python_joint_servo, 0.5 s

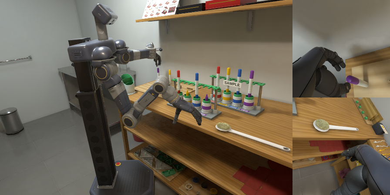R joints 12 26 14 109 10 -100 -22, 481 -320 131, 0 0 -100, 100 0 0, 96, tips 15 -12 123, 21 106 124, 4 106 125, -13 107 122, -28 104 102. L joints 52 87 81 38 -64 -61 -29, 329 829 192, 0 0 -100, -43 -90 0, 36, tips 15 -22 125, 23 -72 125, 7 -72 125, -10 -40 66, -22 -39 59. Torso joints 577. Base. Camera 383 -1173 602, -10 93 -36, 99 7 -9
right.servo_j([0.209, 0.448, 0.251, 1.894, 0.171, -1.741, -0.388])
right.gripper.move(0.096)
right.move_thumb(0.015, -0.012, 0.123)
right.move_index(0.021, 0.106, 0.124)
right.move_middle(0.004, 0.106, 0.125)
right.move_ring(-0.013, 0.107, 0.122)
right.move_little(-0.028, 0.104, 0.102)
left.servo_j([0.904, 1.521, 1.407, 0.666, -1.113, -1.056, -0.507])
left.gripper.move(0.036)
left.move_thumb(0.015, -0.022, 0.125)
left.move_index(0.023, -0.072, 0.125)
left.move_middle(0.007, -0.072, 0.125)
left.move_ring(-0.010, -0.040, 0.066)
left.move_little(-0.022, -0.039, 0.059)
torso.move(0.577)
base.move(0.000, 0.000, 0.000)

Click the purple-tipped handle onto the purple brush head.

left.servo_j([0.897, 1.425, 1.423, 0.681, -1.049, -0.970, -0.540])
left.move_little(-0.021, -0.040, 0.059)
